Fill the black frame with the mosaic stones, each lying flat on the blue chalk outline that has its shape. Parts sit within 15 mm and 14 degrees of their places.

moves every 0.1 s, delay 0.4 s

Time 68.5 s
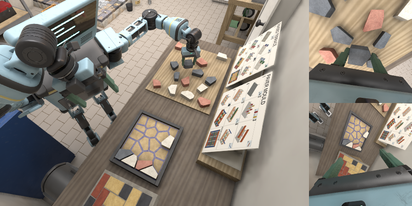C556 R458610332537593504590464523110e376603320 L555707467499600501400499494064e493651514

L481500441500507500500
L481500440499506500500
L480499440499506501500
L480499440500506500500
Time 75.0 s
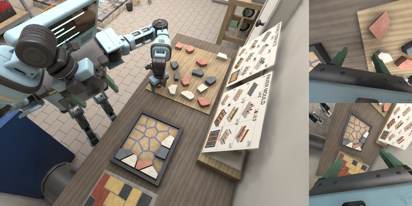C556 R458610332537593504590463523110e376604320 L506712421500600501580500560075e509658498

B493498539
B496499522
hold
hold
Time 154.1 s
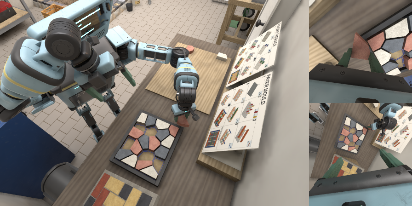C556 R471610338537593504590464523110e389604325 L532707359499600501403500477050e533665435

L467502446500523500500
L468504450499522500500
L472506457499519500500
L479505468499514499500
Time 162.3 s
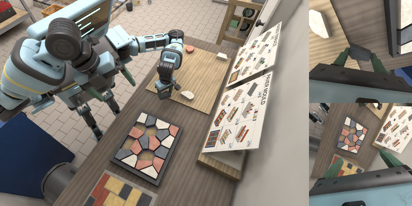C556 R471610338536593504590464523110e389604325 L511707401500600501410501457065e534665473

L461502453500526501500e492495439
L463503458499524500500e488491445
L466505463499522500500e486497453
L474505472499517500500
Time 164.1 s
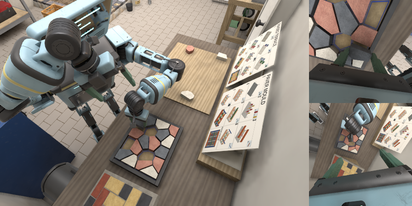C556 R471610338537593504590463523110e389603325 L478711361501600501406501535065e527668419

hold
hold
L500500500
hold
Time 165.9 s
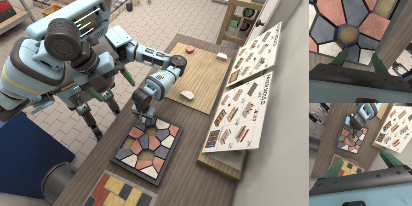C556 R471610338537593504590463523110e389603325 L488712368501600501407501538071e532669431

L547500536501504500500e496494549
L547500536501504500500
L546501536500504500500
L547502536500504499500
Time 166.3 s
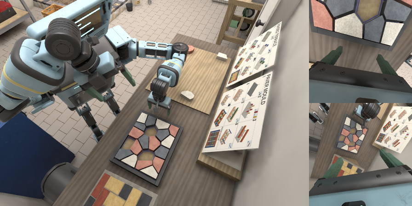C556 R471610338537593504590463523110e389604325 L511712386500600500411500545104e536666461

L545504535501505499500
L541505532500504500500
L534505526500503500500
L525504520
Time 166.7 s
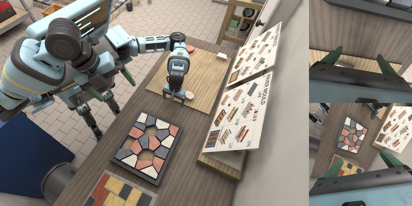C556 R471610338537593504590463523110e389603325 L532712402499600500413499550104e532664480

L515502512500502499500
L506500505
hold
L500500499
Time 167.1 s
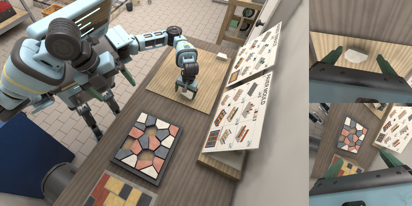C556 R471610338537593504590463523110e389603325 L547714413499600501416499555104e529663488

hold
L500503500
L500510501
L500514501
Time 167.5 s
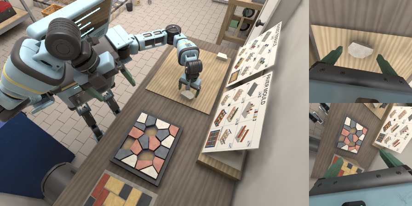C556 R471610338537593504590463523110e389603325 L551715417500600500417500556104e528662490

L500513501
L500509500
L500505500
L500502500500500500469
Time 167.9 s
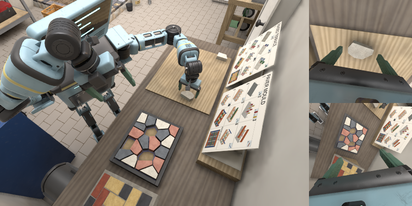C556 R471610338537593504590463523110e389603325 L551718417500600501417499556104e528663490

hold
hold
hold
hold
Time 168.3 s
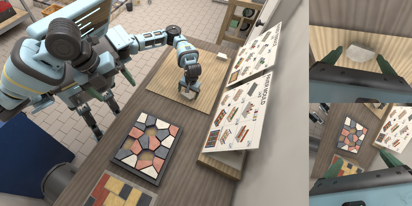C556 R471610338537593504590463523110e389603325 L551721417500600501417500556104e528664490

hold
L500494499500500500490
L500482499
L496470494500498500500
L489464484500494500500
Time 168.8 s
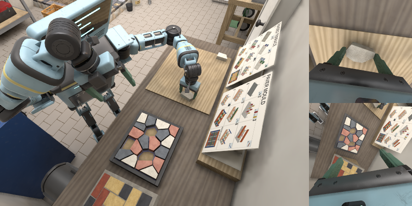C556 R471610338537593504590463523110e389603325 L551721417500600501417499556084e528664490

L481469470500492500500e511495474
L474482458500491500500
L469492451500491500500
L467497448500490500500
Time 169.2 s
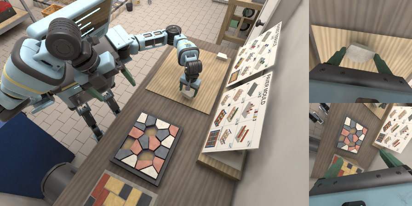C556 R471610339537593504590463523110e389603325 L549710414500600501415499552084e529662488

L467499448500490500500
L467500448499490500500
L468500448499490500500e501501446
L468499449500491500500e498499447
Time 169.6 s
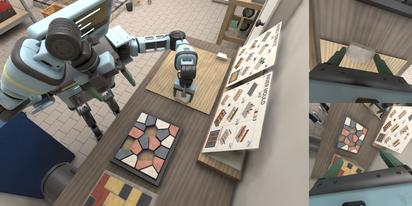C556 R471610338537593504590464523110e389604325 L536705394500600501408500540084e535663469

L467499449500491500500e494499446
L467500449500490500500
L468498448499490500500
L468499449499490500500
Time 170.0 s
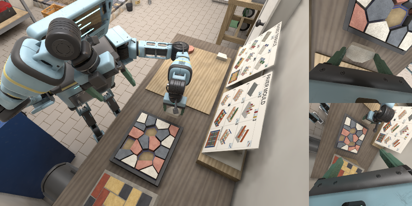C556 R471609338537593504590464523110e389603325 L524705374500600501404500527084e536664451

L467499449500490500500
L467501448500491500500
L469503451499491500500
L472505456499492500500
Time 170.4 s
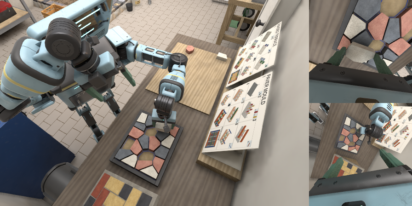C556 R471610338537593504590464523110e389604325 L508705348500600501401500511084e529664421

L476505463500493500500
L483503473500495500500
L491501483499497500500
L497500493
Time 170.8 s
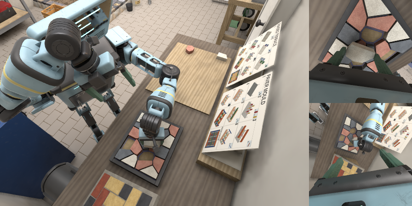C556 R471610338537593504590464523110e389604325 L494707327500600501400500497084e515663400

L500499499
L501499501500500500500
L500499500
L500501500
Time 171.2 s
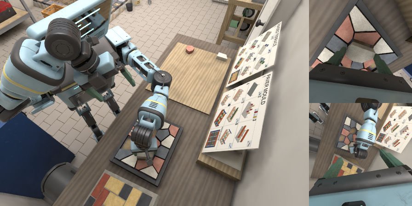C556 R471610338537593504590463523110e389604325 L488708319500600501400500492084e508663393

L501504500500499500500
L501511501
L501520501
L500522500
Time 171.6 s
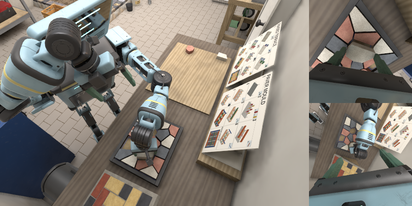C556 R471610338537593504590463523110e389604325 L488708319500600501400500492084e508663393

L500514500
L500505500
hold
hold
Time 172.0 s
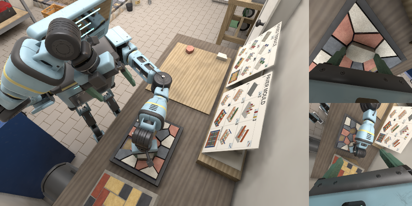C556 R471610338537593504590463523110e389604325 L489716319500600501400500491084e508667393

hold
L500500500500500500510
L500500500500500500506
hold
hold
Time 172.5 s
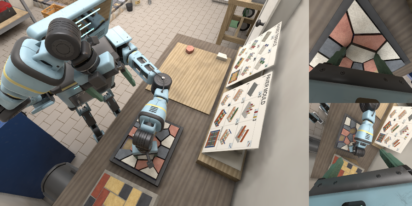C556 R471610338537593504590463523110e389604325 L489717319500600501400500491084e508668393

L501497503
L502488508500499500500
L507485519500496500500
L513490535500494500500
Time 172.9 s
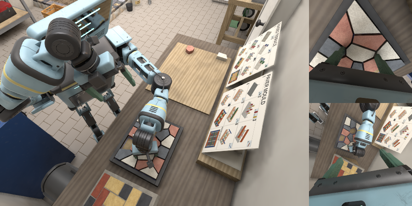C556 R471610338537593504590463523110e389604325 L489717319500600501400500491090e508668393

L518497548500492500500
L520500556500490500500
L521500559501490500500
L522500560501490501500
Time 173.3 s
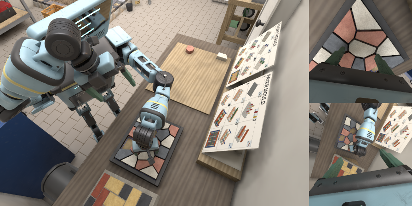C556 R471610338537593504590463523110e389604325 L491713325501600500401501487090e515667400

L522500561501489501500e523499560
L522500560501490500500
L522500560500490500500
L522501561500489501500
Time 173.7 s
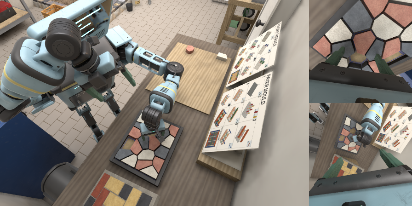C556 R471610338537593504590463523110e389604325 L500712349501600500404501473090e529669423

L522500560501490501500
L522500560501490500500
L522501559501490500500
L522500560501490500500
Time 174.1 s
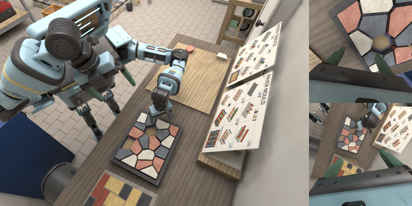C556 R471610338537593504590463523110e389604325 L510712375500600500409500458090e536668452

L521500560501490500500
L521500560500490500500
L522500559500490500500
L522499559501490500500
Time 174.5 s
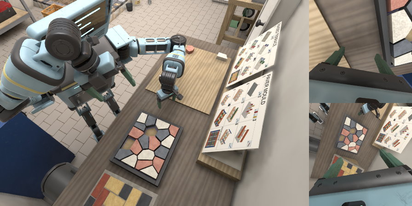C556 R471610338537593504590463523110e389603325 L518713398500600500416500446090e534666473

L522500559501490500500e462485546
L522500560500490500500e460490540
L522500560500489500500
L522500560501489500500
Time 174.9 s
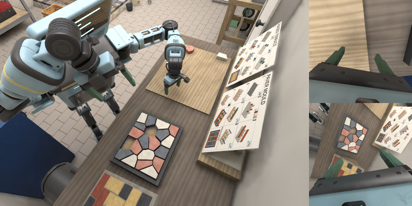C556 R471610338537593504590463523110e389603325 L529713428499600500426500432090e518657507

L522500560501490500500
L522499559500490500500e470494518
L522499559500490499500e474497514
L522500559501490499500e480498510
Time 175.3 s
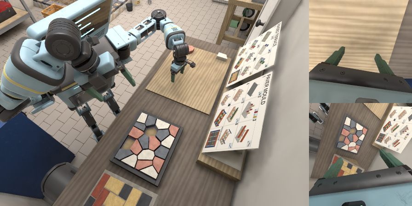C556 R471610339537593504590463523110e389604325 L539713454499600500438499421090e501652523

L522500560501490500500
L522500560500490500500
L522500559500490500500e493500503
L522501560501490500500e501503500
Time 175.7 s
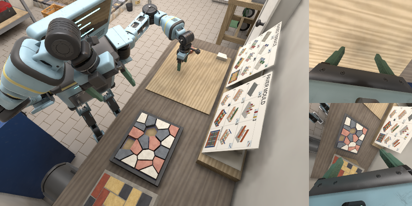C556 R471610338537593504590463523110e389604325 L549713480499600500451499413090e489650530

L521503557501490500500e505504498
L519506551500491499500e508504497
L516506542500492499500e511504496
L512504531501494500500e509505496
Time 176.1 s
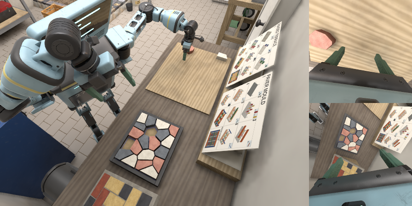C556 R471610338537593504590463523110e389604325 L559713506499600499465499406090e487650531

L508502518501497500500e506504497
L504501507e503500498
hold
hold
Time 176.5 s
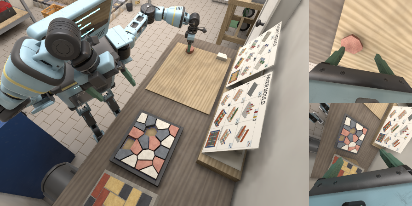C556 R471609339537593504590463524110e389604325 L566714526499600499476499403090e489651530

hold
hold
L500507500
L500514499
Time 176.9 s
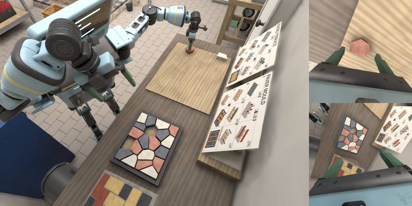C556 R471610338537593504590463523110e389604325 L568715530499600500479499402090e491652529

L500515499
L500511499
L500506500
L500503500500501500470
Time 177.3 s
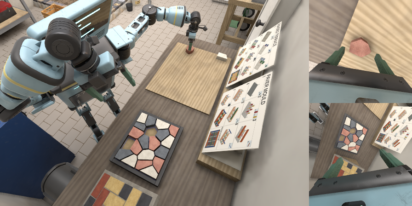C556 R471610338537593504590463523110e389604325 L568716530499600500479500402090e491652529

hold
L500500500500500500500
hold
L500498500500500500490
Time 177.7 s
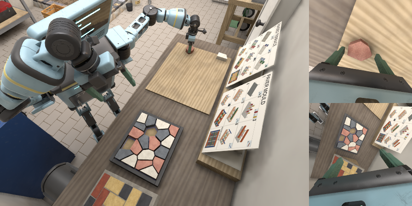C556 R471610338537593504590463523110e389604325 L568721530499600500479500402090e492653528

L500487500500500500490
L499473497500501500500
L495465485500504500500e492492503
L490464471500506500500e488494505
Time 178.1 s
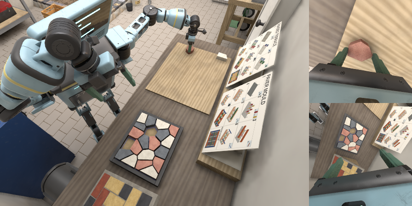C556 R471610338537593504590463523110e389604325 L568721530499600500478500402073e492653528

L484476457500507500500
L480489446500507500500
L478497440500508500500e494497502
L478499439499508500500e499500500
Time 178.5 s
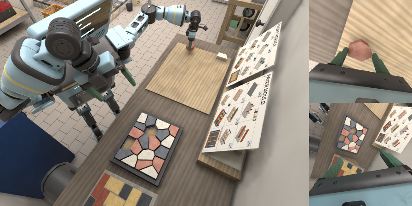C556 R471609339537593504590464523110e389603325 L565708524499600500473500404073e489650530

L478500440499508500500e505502498
L477500440499508500500e509500496
L477500440500508501500e516502493
L477500439500508501500e521503490
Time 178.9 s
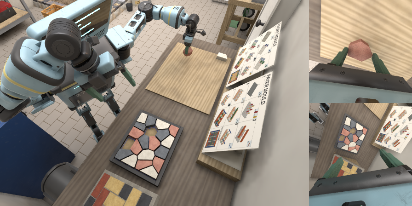C556 R471610338536593504590464523110e389604325 L556705499500600501462500407073e486648531

L477500440499508500500e525506487
L477500441499508500500
L477499440499508500500
L476500441500508501500
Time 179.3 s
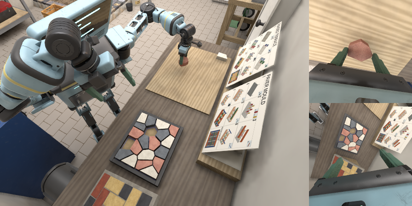C556 R471610338537593504590463523110e389604325 L546705473499600501451501413073e492649528

L476500441500508500500
L476500441500508500500
L475499442499508501500
L475499442499508501500
